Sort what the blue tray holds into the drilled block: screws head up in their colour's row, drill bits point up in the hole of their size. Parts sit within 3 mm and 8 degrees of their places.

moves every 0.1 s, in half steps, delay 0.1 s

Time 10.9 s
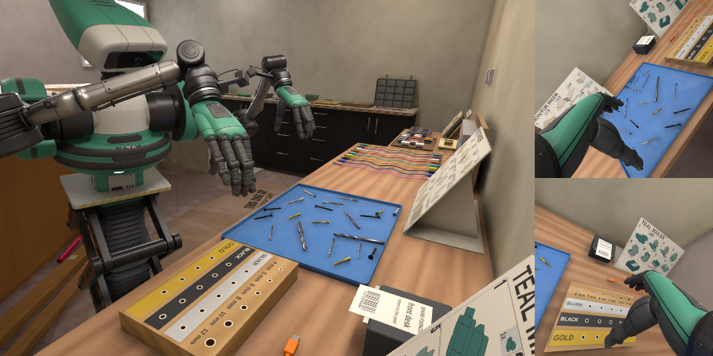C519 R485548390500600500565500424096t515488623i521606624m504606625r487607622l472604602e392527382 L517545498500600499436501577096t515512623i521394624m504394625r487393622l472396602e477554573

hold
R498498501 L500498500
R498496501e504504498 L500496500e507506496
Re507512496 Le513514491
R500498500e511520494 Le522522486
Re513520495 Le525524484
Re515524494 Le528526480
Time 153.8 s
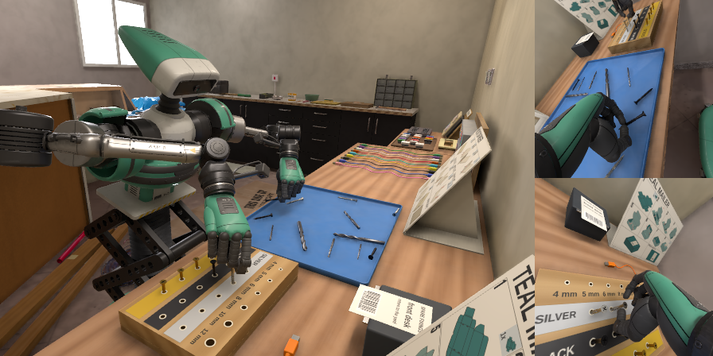C519 R487588379495599486544490411012t517527607i518564608m507544569r490541560l478541555e395532386 L513597485483599501479495598000t518462606i519446607m506456565r490459558l478459553e510569590

R523468556503496496500m500499504r500500502 L534462492475482539500t500497499i501504498r499499499
R535462583504494496500r500500502l501500502 L536462491472480543500
R544458606504492496500r500500502e559460520 L536460491473478545500
R550454623506492495500r500500502e570454528 L536460491473476545500
R553452630507492492500l500500501e573454535 L533462490472476543500e492502511
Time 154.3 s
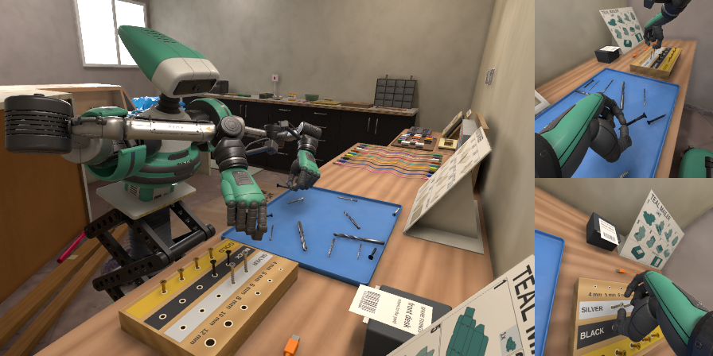C519 R495579397498599489548491412012t518528606i517567608m507543574r490539564l478540558e403527388 L520586481452584476463506593000t518462606i519447608m506455565r490458558l478459552e508569593

R552452633507490492500r500501501l500499501e575460539 L531466491472478543500
R553450630507490492500r500501501e577460547 L531462491472476543500
R552452631508490494500e579462555 L530466489472476543500
R553452630508490494500l501500501e576466558 L530464489472476543500
R553450630507490492500e572470565 L527466491472476543500
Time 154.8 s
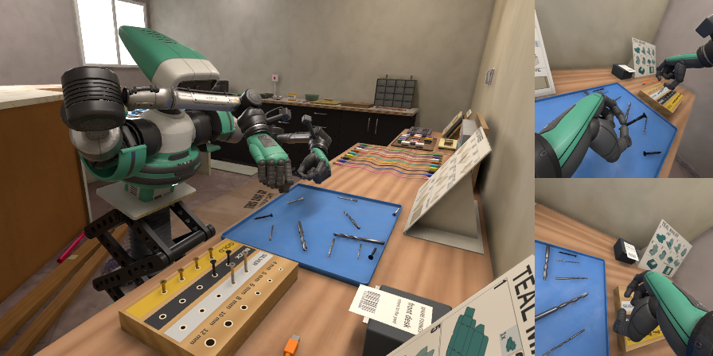C519 R508567430505600495554493416012t518528606i517567608m507543574r490540566l478539559e423517399 L528576478434553447442509581000t518462606i519447608m506455565r490458558l478459552e506571595

R552452628509490491500e568474569 L527466491474474542500
R548454624507492492500e562478572 L524470490475476539500
R543458608507492492500e552480568 L520470490477478534500
R534468586506494495500 L514480493480482528500
R524478557504496496500 L511486495487488520500
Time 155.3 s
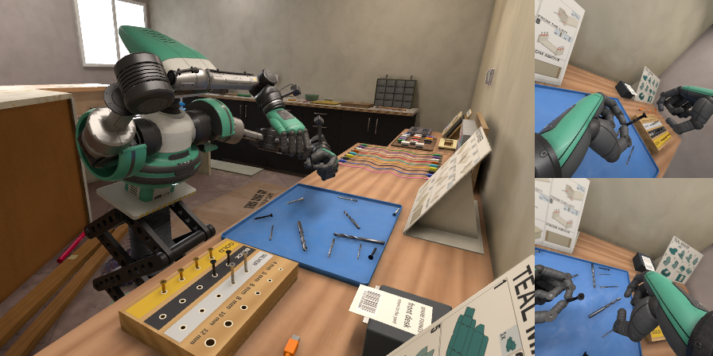C519 R521556460511599501559494420012t518528606i517567608m507543574r490540566l479539560e439510417 L534566475434517426426502567000t518462606i519447608m506455565r490458558l478459552e503574597

R513488531 L504492496494494510500
R506496513 L503494496497498504500
hold
hold
R500498500500498500500
hold
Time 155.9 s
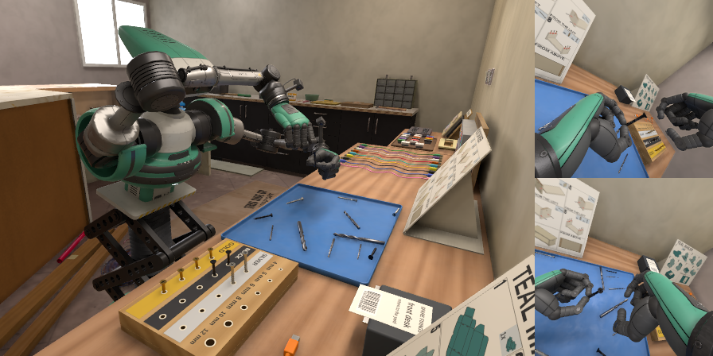C519 R523554467512599503560495420012t518528606i517567608m507543574r490540566l479539560e443509422 L535565474436509423423500564000t518462606i519447608m506455565r490458558l478459552e502575597

hold
hold
R504502503
R513506507502500499500
R525510514
R534512519
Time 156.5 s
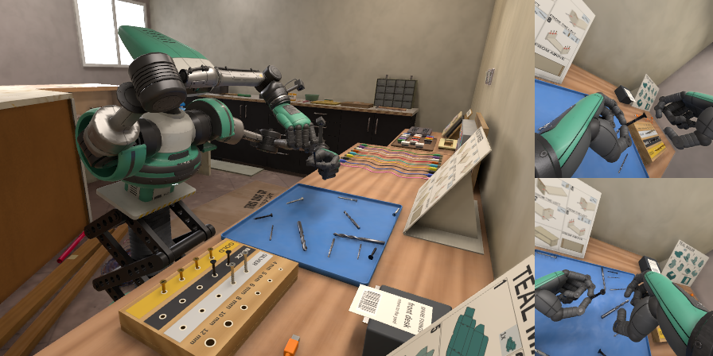C519 R525555468512599503561495421012t518528606i517567608m507543574r490540566l479539560e444510423 L535565474436509423423500564000t518462606i519447608m506455565r490458558l478459552e502575597

R538514523502500499500
R537516524
R531514522
R522512518
R512508510
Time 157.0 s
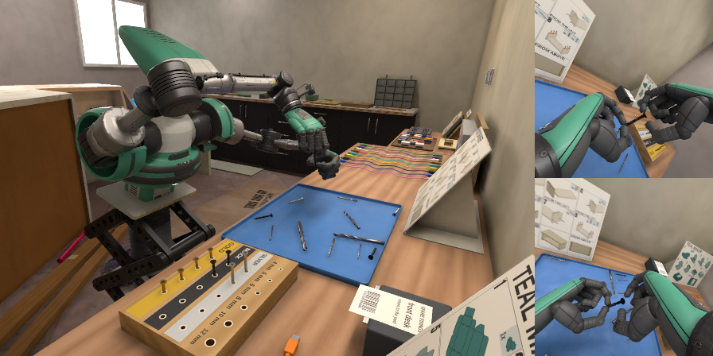C519 R534558473512599504561496421012t518528606i517567608m507543574r490540566l479539560e450513430 L535565474436509423423500564000t518462606i519447608m506455565r490458558l478459552e502575597

hold
R500500500
hold
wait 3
R500500500t500505500i501495500
hold
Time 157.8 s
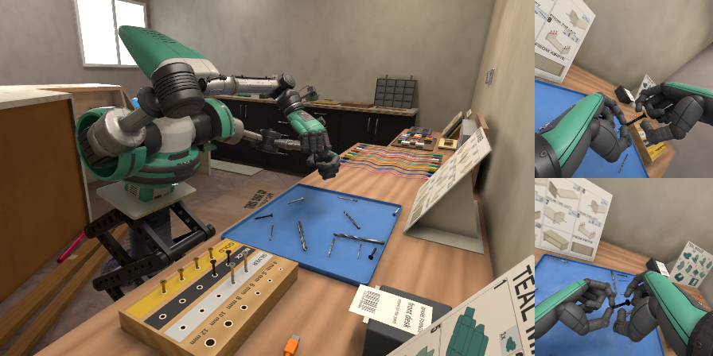C519 R535559474513599504561496421012t518528606i517566608m507543574r490540566l479539560e452514431 L535565474436509423423500564000t518462606i519447608m506455565r490458558l478459552e502575597

Ri501495500
R500500500i500495500
Rt500501500i500495500
Rt500501500i500495500
Rt500503500i501494500
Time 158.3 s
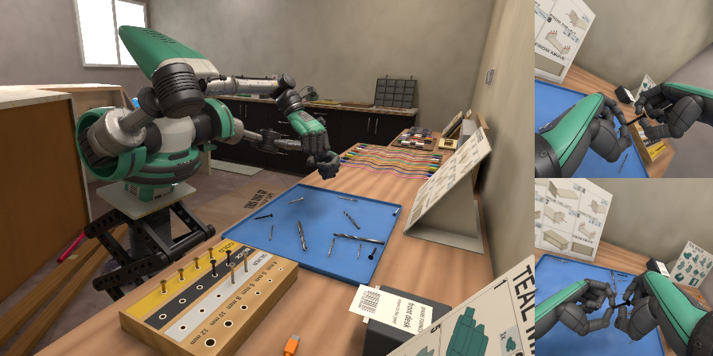C519 R535560474513599504561496421002t518533606i518558608m507543574r490540566l479539560e452514431 L535565474436509423423500564000t518462606i519447608m506455565r490458558l478459552e502575597

Rt500503500i501494499
Rt500504500i501495499
Rt500501500i500499500
Rt500501499i500498499r500500499l500500499
Rt500501498i500497498m500500497r500500497l500500497
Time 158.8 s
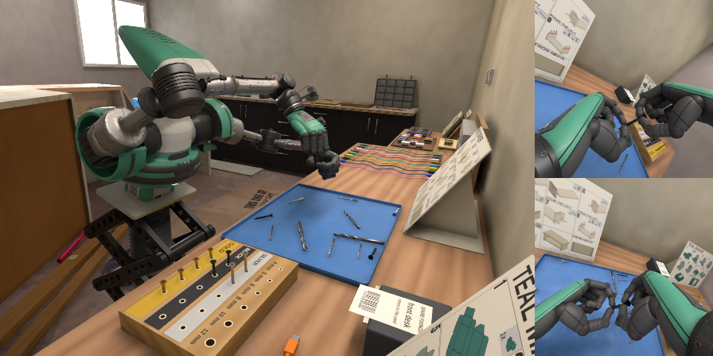C519 R535560474513599504561496421000t517536607i519553609m507543574r490540566l479539560e452514431 L535565474436509423423500564000t518462606i519447608m506455565r490458558l478459552e502575597

Rt501503498i501495497
Ri501496498m500500497r500500497
Rm500500497r500500497l500500498
Rt500503499m500500497l500500498 Lt500499500i500502499
Rm500500497r500501497l500501498 Lt500499500i500501500
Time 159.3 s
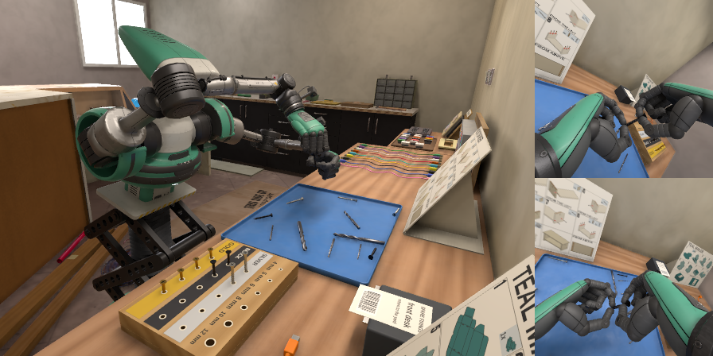C519 R535560474513599504561496421000t518535606i519552608m507543569r490540562l479540556e452514431 L535565474436509423423500564000t518463606i519447608m506455565r490458558l478459552e502575597

Rm500501498l500501498 Lt500501500i500499500
Lt500502500i500498500
Lt500503500i500497500
Lt500503500i500496500
Lt500508500i499490500m500501504r500500502l500501502
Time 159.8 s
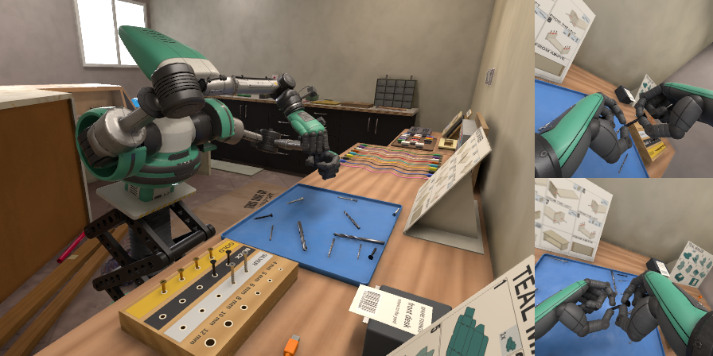C519 R535560474513599504561496421000t517535606i519552608m507544567r490541559l478541554e452514431 L535565474436509423423500564000t517465606i519444608m506455565r490458558l478459552e502575597

Lm500500506r500500504l500501504
Lt500505500i498493500m500501507r500501503l500501503
Li499497500m500500505r500500502l501502503
R496498497 L502498504m500500504r500500502l501501503
R495498494e495492498 L505498511r500500502l501501503
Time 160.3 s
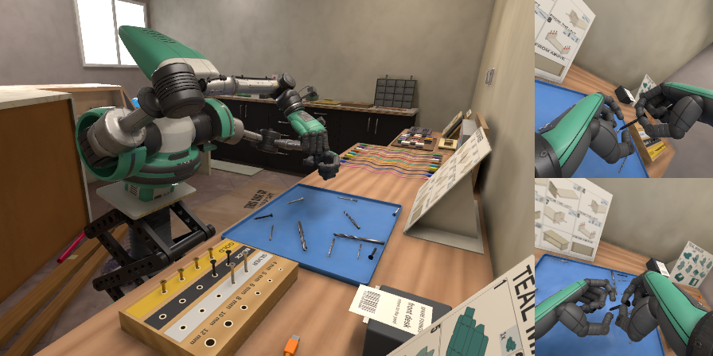C519 R535560474513599504561496421000t517535606i519552608m507544567r490541559l478541554e452514431 L535565474436509423423500564011t517472606i517434608m506456572r490459561l478461556e502575597

R493496490 L511498517r500500502
R490496489 L514498520r500500502l500500502
R487496482 L517498521499502498500r500500502
R482498473498502501500 L515498522501506493500
R475498459 L509502518502512481500r500501501
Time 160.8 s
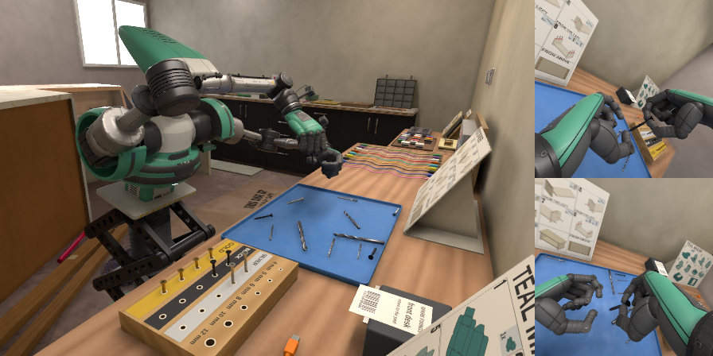C519 R532559471513599504561495421000t517535606i519552608m507544567r490541559l478541554e450513429 L538564478436510424423501564012t517472606i517434608m506456574r490459565l478461559e502575599

R469500446497504504500 L502504513503522470500
R464500431497504504500e463494452 L495510507501532457500r500501501
R459502422496506504500e455496446 L487512506500540446500
R455502415496506504500e449498443 L483514506499546440500
R453502414496506504500e447502444 L482514504497548436500
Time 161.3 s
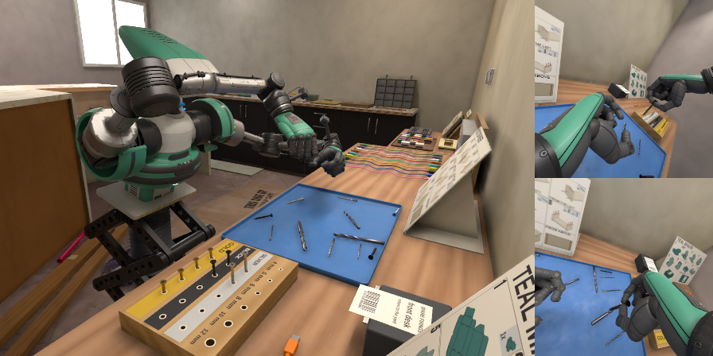C519 R524559455511599501558495419000t517535606i519552608m507544567r490541559l478541554e442512418 L537568482427534441445523580012t517472606i517434608m506456574r490460566l478461560e505579592

R453504414496506504500e444504445 L482516504494550438500
R454506416496506506500e446508449 L480516505492552439500
R455506415496506506500e445512452 L480514505490554440500
R455506415496504504500e442512455 L479514506489556441500
R454510416496504504500e438516455 L479516506488558444500
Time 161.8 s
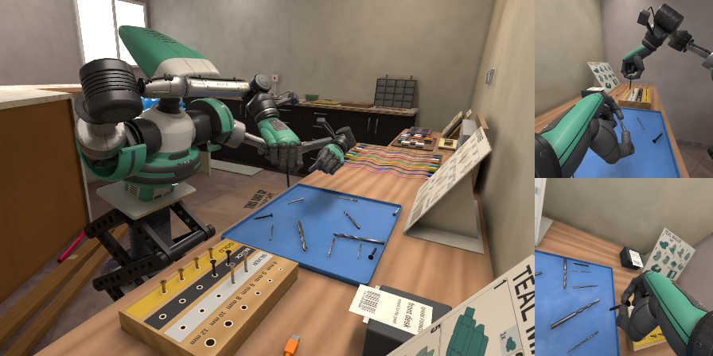C519 R513561433507600498554494416000t517535606i519552608m507544567r490541559l478541554e428513404 L533573484435569468502544590012t517472606i517434608m506456574r490460566l478461560e512579579

R454512416496506504500e440518460 L479516508487558446500
R454514416496506504500e442522464 L478516509488560448500
R456514417496506504500e441522467 L478518509487562451500
R456516417496506504500e440524469 L478516509486564453500
R454518416496506504500e441528471 L478518509487564455500e511478472
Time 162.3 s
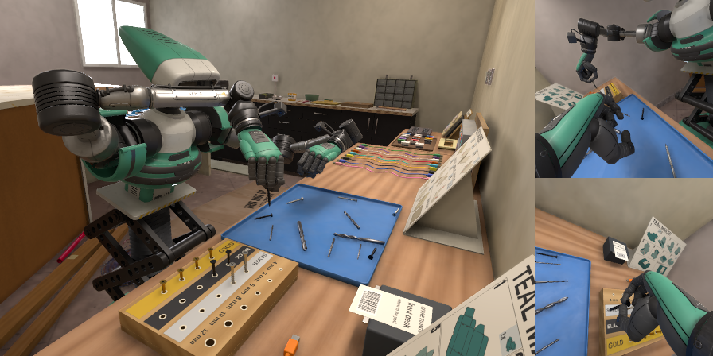C519 R501564412504600494551493414000t517535606i519552608m507544567r490541559l478541554e413518394 L529578487461591486563538567012t517472606i517434608m506456574r490460566l478461560e516577567

R454522416496506504500e440532474 L478520509488566457500e513462487
R455520418496506504500e442530477 L479518511488568459500e515448495
R455524419496506504500e444532481 L477520512489572465500e513448496
R456524417496504504500e445534485 L479520512491574469500e513448494
R457524418496504504500e446534486 L479522511495574471500e512446492
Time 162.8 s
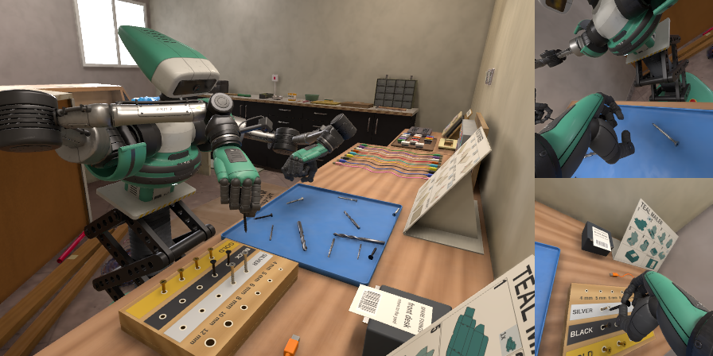C519 R490569391500600491547492412000t517535606i519552608m507544567r490541559l478541554e399526388 L524584490488599491598513515012t517472606i517434608m506456574r490460566l478461560e520568564

R457524419495506503500e448534490 L479522511497574472500e509446491
R460522428496506502500 L477522512500576478500e507450483
R465520439496504502500 L478522513505578482500e505444479
R475520454497502504500 L479524512509576487500e504434471
R486520471 L481524512513574491500e500428469
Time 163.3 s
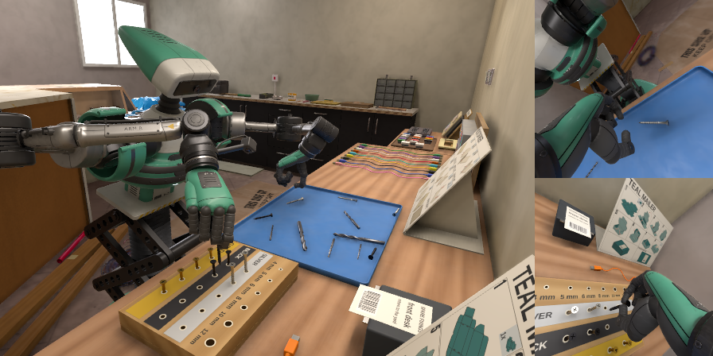C519 R480575373497599488544490411000t517535606i519552608m507544567r490541559l478541554e387534386 L520590493503600493587494451012t517472606i517434608m506456574r490460566l478461560e522555560

R493520486 L482522509515564495500e497436463
R497520495 L486518507517550498500e496450464
R499518498 L489512505513532500500e496466473
R501514502 L495506503507518501500e496478484
R499508503t501503498i500498499m500500499 L496502502
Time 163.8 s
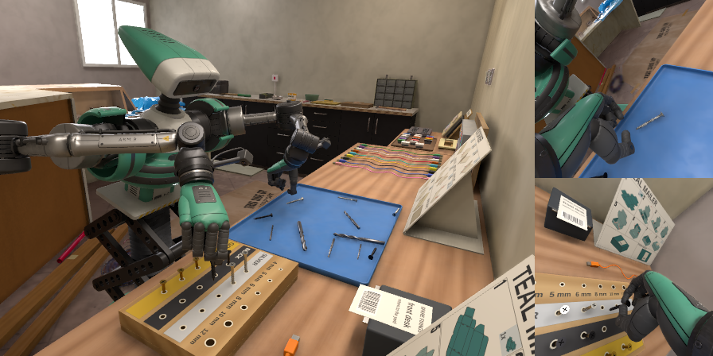C519 R479580370496599487544490411000t517535606i519552608m507544567r490541559l478541554e384536386 L516595495506600503558499418012t517472606i517434608m506456574r490460566l478461560e521540553

L498500501500502500500
hold
hold
hold
hold
R496500504 L504502503t500499500i500501500
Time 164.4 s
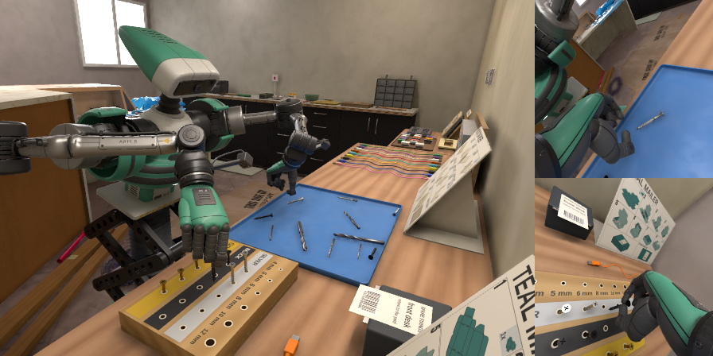C519 R479581370496599487544490411000t518536606i519552608m507544566r490541559l478541554e384537386 L516595495506600503556500417012t517472606i517434608m506456574r490460566l478461560e521539552

R490502507498502501500 L509506504t500497499i500503499m500500499r500500499l501499499e498490501
R482504513499502503500 L516514510502500499500t500498500i500502500m500500501r501500500l501500500e497486504
R478506518500500504500 L520522513t500499500m500501500r501500500e496482502
R477510521500500504500 L522530513t500497499i500503499m500500498r500500498l500500498e496484502
R479512517 L521532512t500501500i500501500m499500500r499500500l500499500e499496503
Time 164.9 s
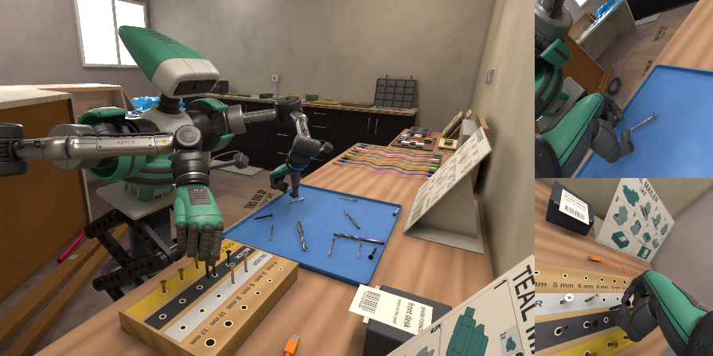C519 R475582373494599487544491410000t518536606i519552608m507544566r490541559l478541554e383538386 L519599497506600504556500417009t517470606i518436608m506457574r491460566l479461559e521537552

R486512512499500503500 L515532508t500499500i500503499m500500499r499500499l500500499e501504502
R492510506 L507530505t500500501i500500501m500500502r500500501l500500501
R496510500 L503522501t500499500i500502500m500500501
R496512496 L500516500i500499500r500500501l500500501
R495512494 L498508501
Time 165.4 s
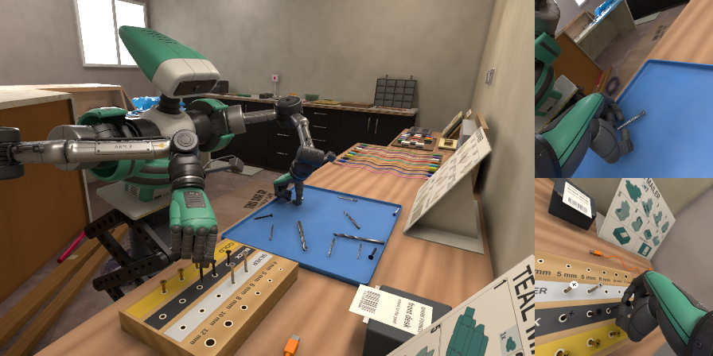C519 R473585375493599486543491410000t518536606i519552608m507544566r490541559l478541554e381539386 L522606498506600504556500417006t517469606i518438608m506457574r490460565l479461559e521538552

R496512496 Lt500501500
R497514499 Lt500501501
R501514502 Li499499501
R501510502
hold
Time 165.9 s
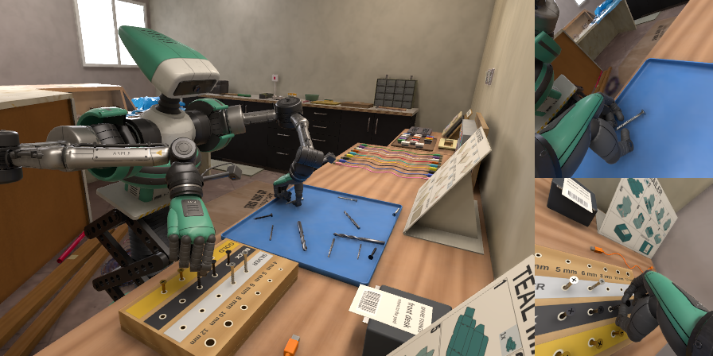C519 R472588374493599486543491410000t518536606i519552608m507544566r490541559l478541554e380541386 L522606499506600504556500417006t517469606i518437607m506457574r490460566l478461559e521538552

Lt500501501
Li500499501
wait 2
R500504500i501497498r500501499 Lt500498501i500502501
R500510500t501504499 Lt500496501i500504501
R500520500i501496498m500500499l500501499 Lt500496500i500505500
R500524500r500501499 Lt500497500i500505500
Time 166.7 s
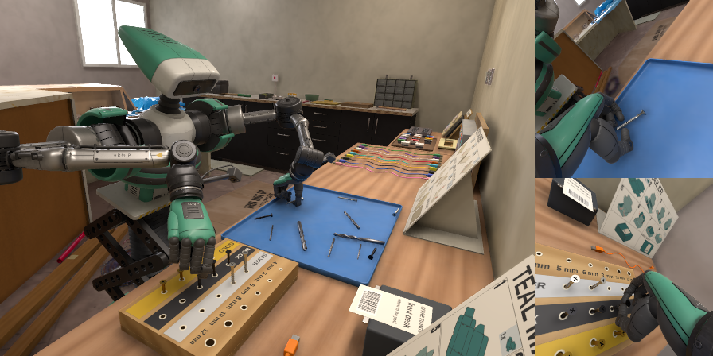C519 R472590374493599486543491410000t518536606i519552608m507544566r490542559l478541554e380541386 L522606499506600504556500417004t518467607i518439608m506457574r490460566l478461559e521538552

R500522500 Lt500498500i501505500
R500516500 Li501505500
Lt500498500i501505500
R500504500 Lt500498500i500504500
R500504500 Lt500501500i499500500
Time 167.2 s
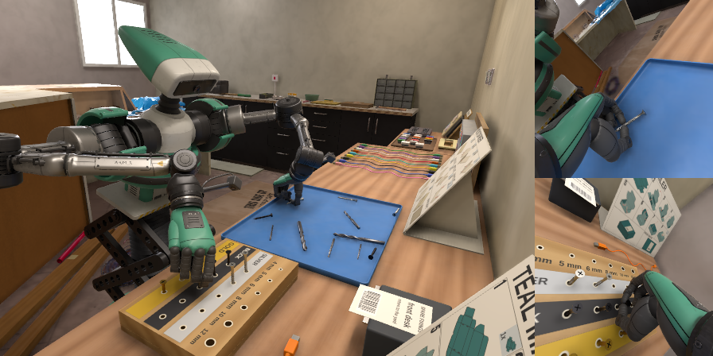C519 R472594374493599486543491410000t518536606i520552608m507544565r490543558l478542553e380542386 L522606499506600504556500417000t518464606i519446608m506457574r490460566l478461559e521538552

Lt500499498i500502498m500500498r500500498l501500499
Lt500498498m500500497r500500497l501500497
Rt500502499i500498499 L500500500t501497499i501503499m500500497
Rt500500501i500499500 L500494500m500500497r500500497l501500497
Rt500499500i500501500 L502486499m500500497r500500497l500500498
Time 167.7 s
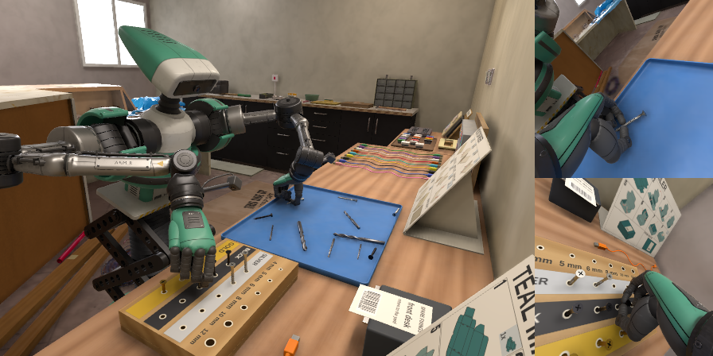C519 R472594374493599486543491410000t518536606i520552608m507544565r490543558l478542553e380542386 L522606499506600504556500417000t517463605i519447607m506457571r490460563l479461557e521538552

R500502500t500498500i500502500 L502478499t500497499i500503499m500500497l500500498
R500496500t500497500i500503500 L500472500499498498500m500500497r500500497l500500498
R500488500t501496501i500503500 L499470498497494499500i500504498m500500497r500499498l501499498
R498478501t500492500i499511500m500500503r500499503l500500502 L501470497495484498500t500496498r500499498
R499476503t499493501i498511500m500500506r500498504l500500503 L505472493491472500500m500499498l500499499
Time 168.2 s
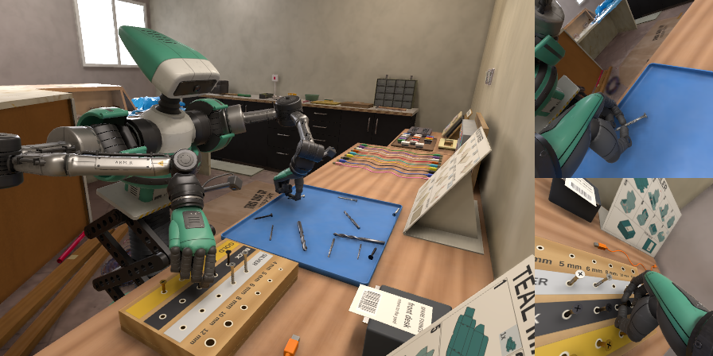C519 R472593374493599486543491410002t518532606i520555608m507544565r490543558l478542553e380542386 L522601498506600504557499418000t517463606i519447608m506457567r490460559l479460554e520537553

R504474509t499497500m499500506r500499503l501498504 L508472489487454500500r500499499l500499499e497492526
R512474519500498500500m499500505r500500502l500499502 L508472485484438504500e496492533
R520474535501498497500m500500504r500500502l500500502 L510472484485428505500e495496540
R528476551503496496500t500501500l500500502 L512474483487422511500r499499499e498506537
R537472564504496496500r500500502e541464502 L513472482492420515500e496504533
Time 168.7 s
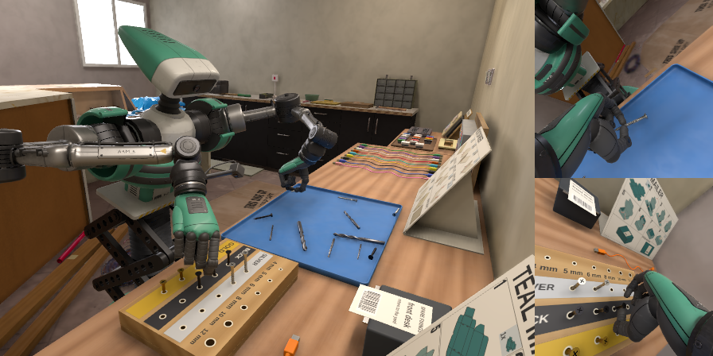C519 R474587378493599487544491411012t517527607i518566608m506544573r490541562l478540557e382540386 L524594495505600495586493449000t517463606i519447608m506456565r490459558l479459553e520535560

R540472572504494496500r500500502e552458505 L513472480495420518500
R543470577504494496500 L513472480500422522500
R542470580504494496500l500499501 L513474482502422526500
R542470580504496496500r500499501 L513476482504424531500
R544470579504496496500 L513476482506426535500e497532535
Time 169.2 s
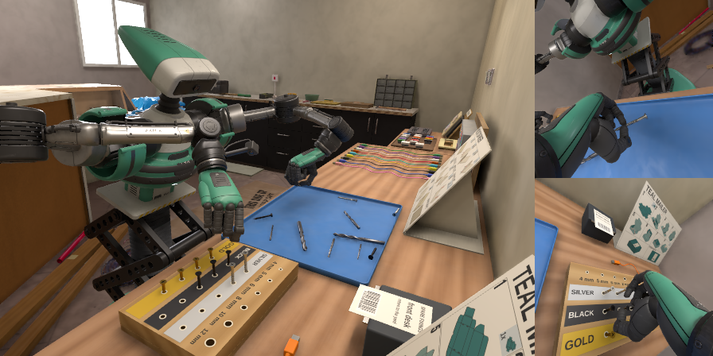C519 R484580395498599489548492413012t517528607i518566608m507544574r490541565l478540559e394530387 L526587490492599493599509515000t517463606i519447608m506456565r490458558l479459552e519537567

R544470579504494496500l501500501e559462520 L513476482508428538500e499552534
R544470579504494496500e559462524 L514476484511430539500e497560535
R544468579504494496500e558466527 L515478486511432544500e493556535
R543470577504494496500e559470529 L513478485512432546500e491552536
R541470578504494496500e558472531 L513478485512434550500e487550538
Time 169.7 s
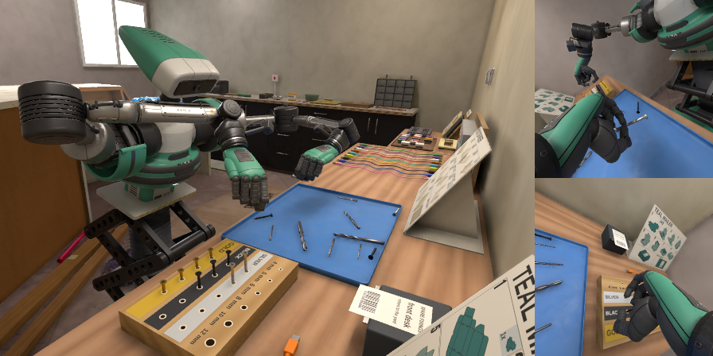C519 R495573415502600493551493414012t517528607i518566608m507544574r490540566l479539560e410522392 L529581486466593488564533569000t517463606i519447608m506456565r490458558l479459552e519548575

R541470578504496496500e557474534 L513478485511438553500e485550537
R544470579504496496500e556476537 L513480487510440555500e481546538
R544470579504494494500e554478540 L512482488508440556500t501497499e478544540
R544470579505494493500e552480541 L512480488507442559500e476540541
R543468577506494495500e551482544 L512480488506444562500e473538540
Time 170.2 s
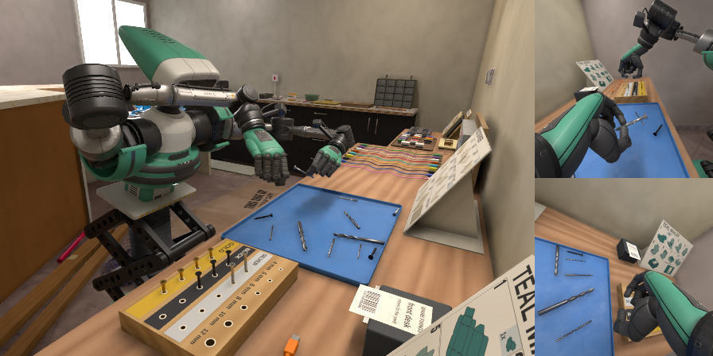C519 R506566435506600496555494417012t517528607i518566608m507544574r490540566l479539560e424515401 L531575481438572469502540591000t517463606i519447608m506456565r490458558l479459552e515560584

R543470577504494496500e550484547 L509480487504448563500e472534538
R543470577504494494500e548484552 L509482487503450564500e470534539
R541472578504494494500e544486552 L507482487498452563500e469534536
R539470574504496496500 L507484487496454564500e468530534
R534474564504496496500 L505482488494460556500e473520527
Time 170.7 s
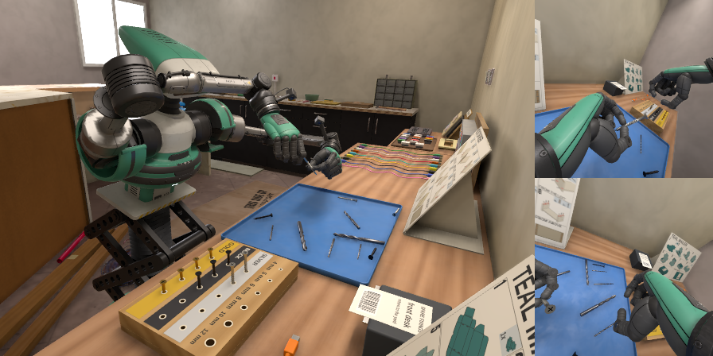C519 R517559455510599500559494419012t517528607i518566608m507544574r490540566l479539560e437511413 L534569477428536440444522580000t517463606i519447608m506456565r490458558l479459552e508569594

R528480551503496496500 L504488489495470545500e479514521
R519488533 L501492493497480530500e487510513
R512492519501498497500 L500494496497488517500e492508506
R504496507 L499496498499494507500
hold
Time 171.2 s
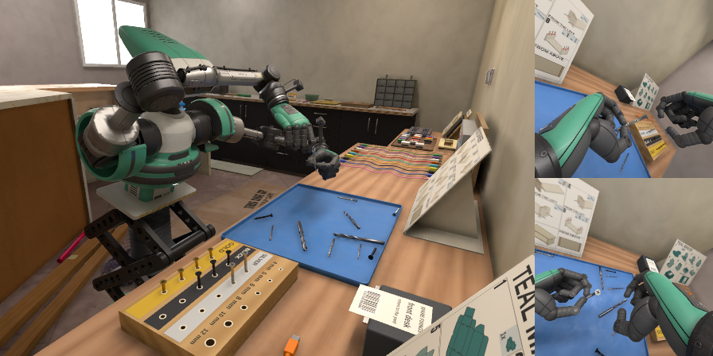C519 R523554466512599502560495421012t517528607i518566608m507544574r490540566l479539560e443509422 L535565474437510423423501564000t518463606i519447608m506456565r490458558l479459552e503572598

hold
hold
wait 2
R506502504
R513504509
R524510517
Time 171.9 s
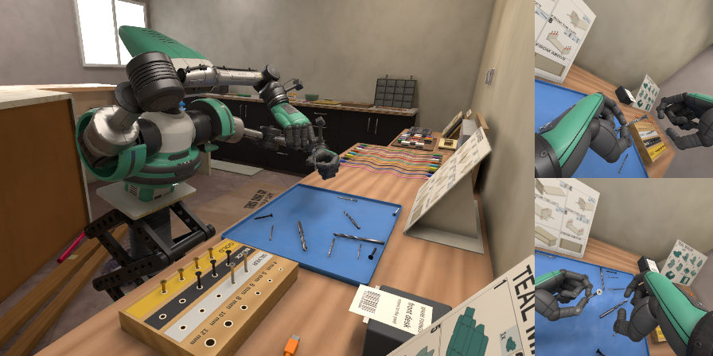C519 R524554467513599503561494421012t517528607i518566608m507544574r490540566l479539560e443509422 L535565474437509423423500563000t518463606i519447608m506456565r490458558l479459552e503572598

R531512522497500499500
R538516526
R538516526
R531514522
R524510517
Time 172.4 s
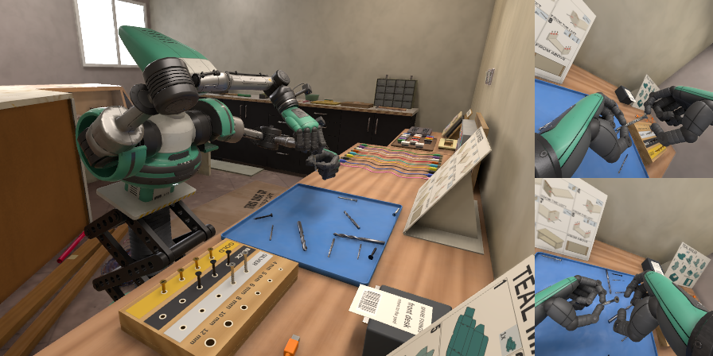C519 R531558472513599502561494421012t517528607i518566608m507544574r490540566l479539560e450512429 L535565474437509423423500563000t518463606i519447608m506456565r490458558l479459552e503572598

R512506510
R504504503
R500500500
hold
hold
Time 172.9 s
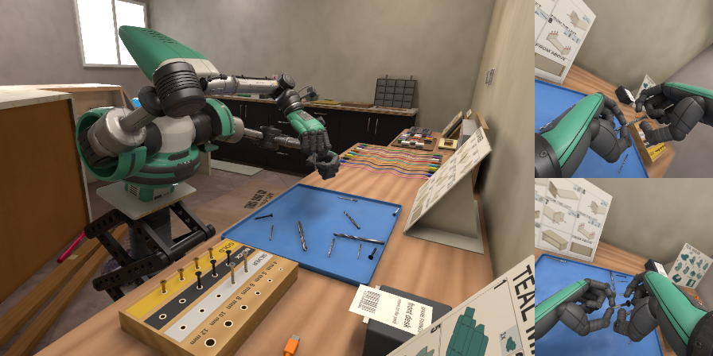C519 R535559474513599502561493421012t517528607i518566608m507544574r490540566l479539560e452513432 L535565474437509423423500563000t518463606i519447608m506456565r490458558l479459552e503572598

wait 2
R497500499t500505500i500495500
hold
Ri500495500
R500500500i501495500 Lt500497500i501505497
Rt500501500i501495500
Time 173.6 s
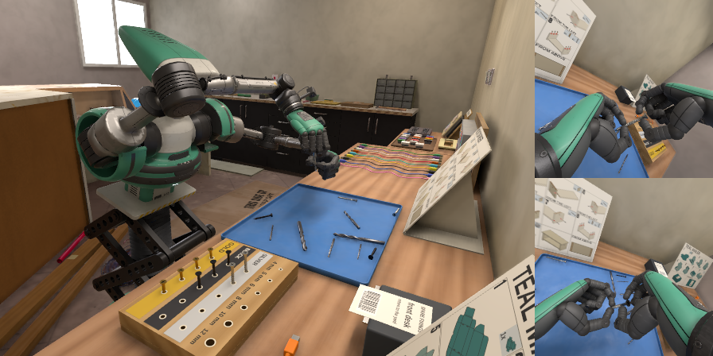C519 R534559474513599502561493421005t517533607i518561608m507544574r490540566l479539560e452513432 L535565474437509423423500563000t517463606i519447608m506456565r490458558l479459552e503572598

Rt500502500i501495500
Rt500503500i500495500
Rt500503500i500495500
Rt500503500i500495500
Rt500503499
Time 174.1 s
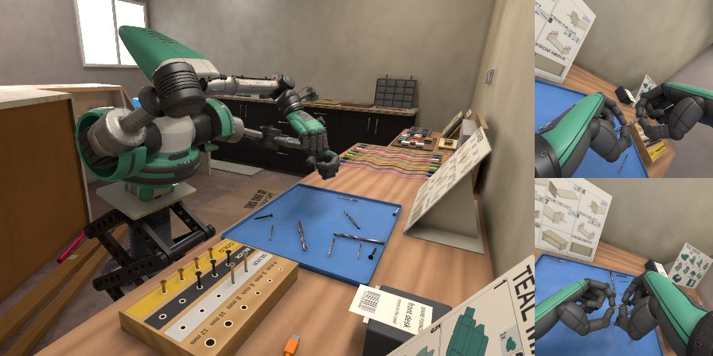C519 R535559474513599502561493421000t517536607i519554609m507544574r490540566l479539560e452513432 L535565474437509423423500563000t517463607i519448608m506456565r490458558l479459552e503572598

Rt500501498i500498498m500500499l500500499
Rm500500497r500500498l500500497
Rt501503498i501496497r500500497
Ri501496499m500500497
Rm500500497r500500498l500501498
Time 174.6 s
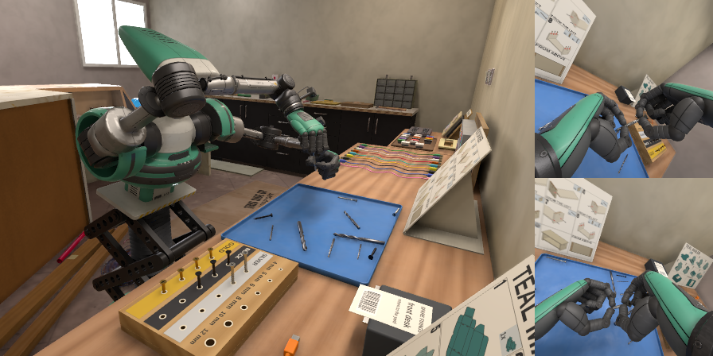C519 R535559474513599502561493421000t517536606i519552608m507544571r490540563l479539557e452513432 L535565474437509423423500563000t517463607i519448608m506456565r490458558l479459552e503572598

Lt500498499i500502498
Ri500497498r499501498 Lt501500500i500501500
Lt500501500i500499500
Lt500502500i500498500
Lt500503500i500497500
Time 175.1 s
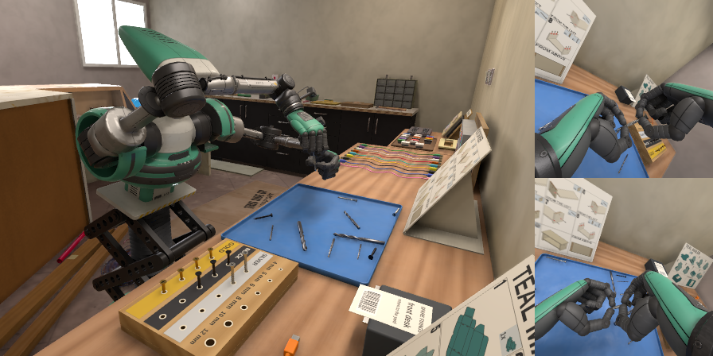C519 R535559474513599502561493421000t518536606i519552609m507544569r490541561l478540556e452513432 L535565474437509423423500563000t518464607i519447608m506456565r490458558l479459552e503572598

Lt500503500i500497500
Lt500508501i499490500m500501503r500500502l500501502
Li499490500m500500506l501502503
Lt500504500i499492500m500501507r500501506l501502503
Lt500501499m500500506l501502503
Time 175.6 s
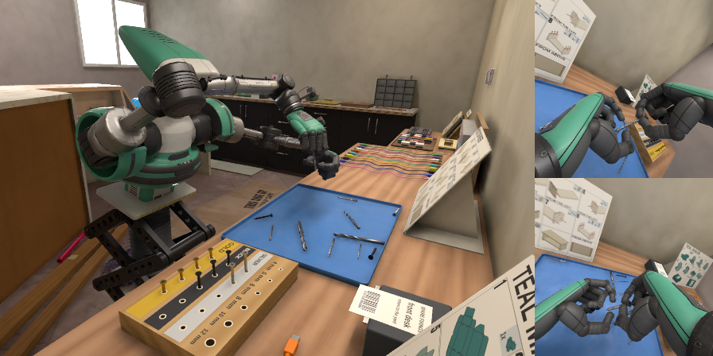C519 R535559474513599502561493421000t518536606i519552609m507544569r490541561l478540556e452513432 L535565474437509423423500563011t517472608i518436608m506456569r490458560l479460555e503572598

Lr500501505l500501503
Lm500500502r500500502
R497498499 L504498503r500500502
R496498496 L506498508l501500501
R491496491 L512498514
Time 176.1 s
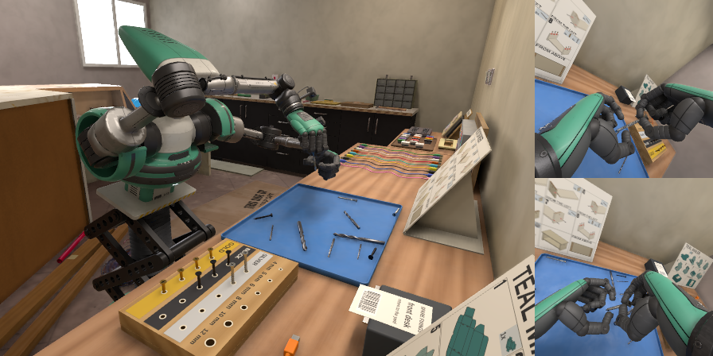C519 R534559474513599502561493421000t518536606i519552609m507544569r490541561l478540556e452513432 L536565474437509423423500563011t517472607i518434608m506457574r490460565l478462558e503572598

R488496486 L515498522l500499501
R484494477e483490479 L519498524l500499501e493508504
R478494464498502501500e477488471 L521500525503502496500e495510503
R469492442e468488458 L522506527508504489500
R459490418497504504500 L528510529513506482500
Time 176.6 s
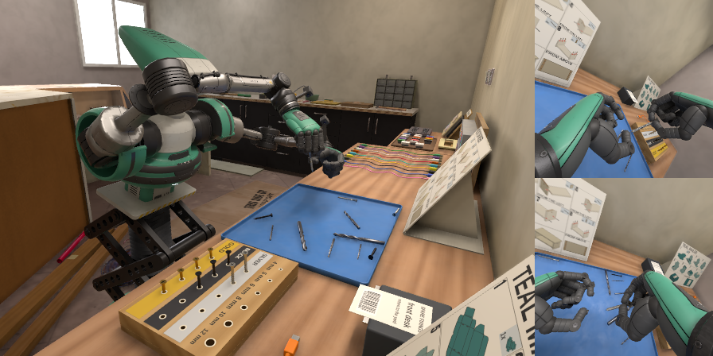C519 R531558468513599501560493420000t518536606i519552609m507544569r490541561l478540556e449512428 L540565480437511423423500564011t517472607i518434608m506457574r490460566l479461559e502573599

R447488394496504506500 L531516531522506476500
R439490378495504507500e428500418 L532522533526508471500
R436494371495504507500e417504418 L534526537530508467500
R435496369495506507500e413510423 L534526537533506468500
R434504367495506507500e410522426 L535528539536504469500
